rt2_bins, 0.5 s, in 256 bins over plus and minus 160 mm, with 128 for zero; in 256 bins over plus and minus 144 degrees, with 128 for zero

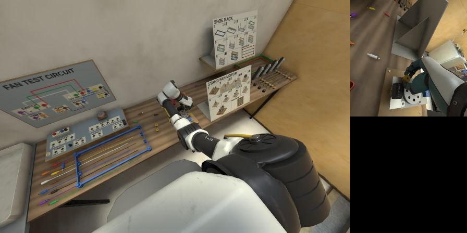R 490 -366 893, -1 0 -100, -38 -93 0, 15, tips 15 32 124, 24 63 125, 6 62 125, -10 41 57, -22 41 51. Base. Head -29 55. Camera 54 -37 1553, 50 -28 -82, -49 -87 0

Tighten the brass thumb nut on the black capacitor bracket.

0 127 128 128 128 128 177 199 128 124 128 128 130 128 127 131 127 128 128 128 128 128 128 128 128 128 128 128
